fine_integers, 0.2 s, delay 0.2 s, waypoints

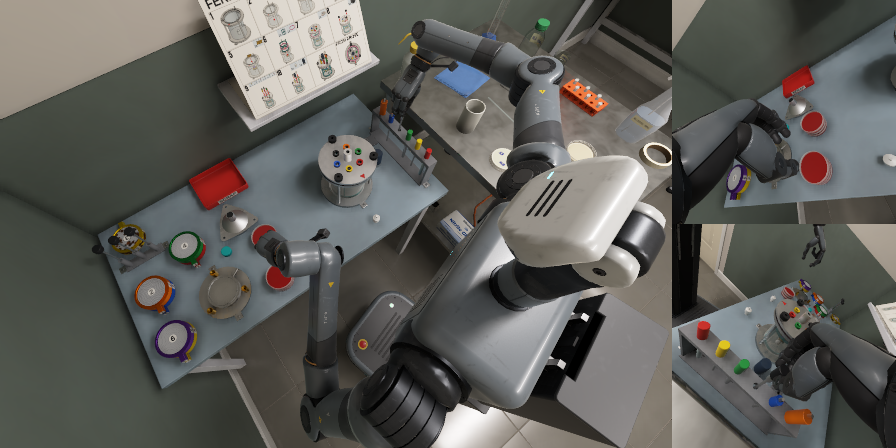R 509 -509 224, 1 0 -100, 9 100 0, 10, tips 17 32 123, 25 61 125, 6 56 124, -13 41 57. L 475 131 244, 1 1 -100, -100 -3 -1, 37, tips 17 -20 124, 26 -73 125, 6 -73 125, -13 -40 66. Base. Camera 180 229 1043, 27 -30 -92, -77 -64 -2
50862,-50885,22422,1371,31281,-24,963,1665,3231,12308,2472,6060,12487,560,5627,12369,-1341,4134,5714,47467,13143,24450,-22445,21779,78,3675,1719,-1996,12362,2591,-7316,12481,560,-7326,12499,-1313,-4047,6646,0,0,0

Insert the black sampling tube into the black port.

50999,-49477,28422,1358,31310,15,0,1865,4632,11907,2373,5164,12188,560,5127,12169,-1339,4268,5628,47476,13099,24448,-22513,21780,99,3686,1727,-2006,12364,2560,-7393,12500,560,-7314,12498,-1323,-4046,6656,6,0,-7
